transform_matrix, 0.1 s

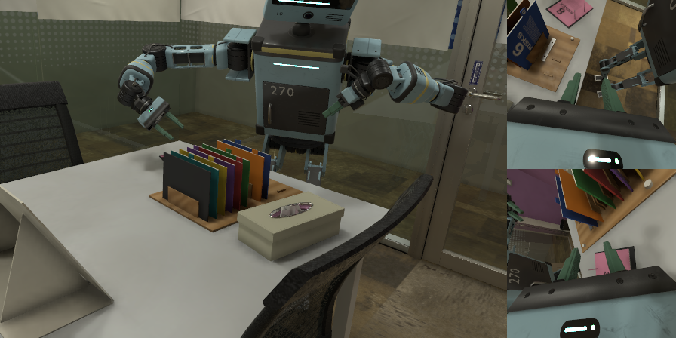R 458 -355 156, 7 85 -52, 57 -46 -68, 44. L 349 155 262, -23 -67 -71, -94 33 -1, 39. Base. Camera 1844 225 576, -92 -20 -34, -23 97 7
right matrix: 0.817 0.573 0.066 0.458 0.255 -0.462 0.849 -0.355 0.517 -0.677 -0.523 0.156; gripper: 0.044
left matrix: -0.238 -0.944 -0.228 0.349 -0.669 0.330 -0.666 0.155 0.704 -0.006 -0.710 0.262; gripper: 0.039
base: 0.000 0.000 0.000

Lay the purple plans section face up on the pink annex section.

right matrix: 0.741 0.663 0.104 0.492 0.342 -0.507 0.791 -0.327 0.578 -0.551 -0.602 0.171; gripper: 0.038
left matrix: -0.238 -0.944 -0.228 0.349 -0.669 0.329 -0.666 0.155 0.704 -0.006 -0.710 0.262
